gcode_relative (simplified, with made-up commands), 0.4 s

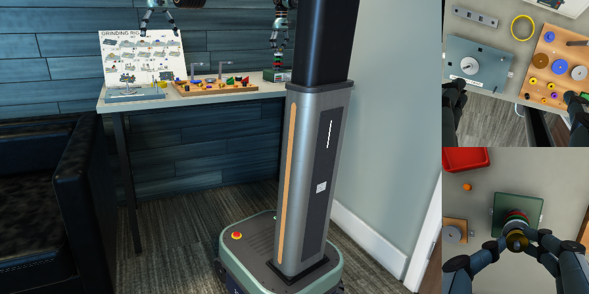R 485 -385 1019, 0 0 -100, 5 100 0, 18, tips 0 -18 144, 12 18 146, -12 17 146. L 563 239 1105, 0 0 -100, 0 -100 0, 126, tips 0 75 145, 12 -74 147, -12 -74 147. Base. Camera -677 709 1124, 78 -49 -39, -53 -85 -1

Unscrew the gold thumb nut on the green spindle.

T1 G91 G1 X0.6 Y0.2 Z0.1 A0.2 B-0.2 C45.1 S3.7
